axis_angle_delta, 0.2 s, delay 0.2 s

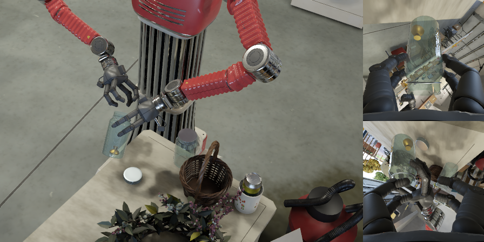R 429 81 949, 42 79 -46, -86 17 -49, 50, tips 18 -32 131, 18 34 134, -18 31 131, -18 -31 131. L 516 122 927, 68 -53 -52, 72 32 62, 68, tips 19 44 147, 18 -40 146, -18 -41 147, -18 44 146. Camera 1496 862 2237, -62 -32 -71, -54 84 9

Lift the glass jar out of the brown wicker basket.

right position: -5.6 -0.8 -5.6; rotation: 0.55 0.69 -0.46 27.0; gripper: 4.8; thumb: 0.0 0.0 0.0; index: 0.0 -0.3 -0.3; middle: 0.0 0.0 0.0; ring: 0.0 0.0 0.0
left position: -4.4 2.5 -1.1; rotation: -0.42 0.54 0.73 25.4; gripper: 5.3; thumb: 0.0 -1.6 -0.2; index: 0.0 2.5 -0.5; middle: 0.0 2.5 -0.5; ring: 0.0 -2.5 -0.4
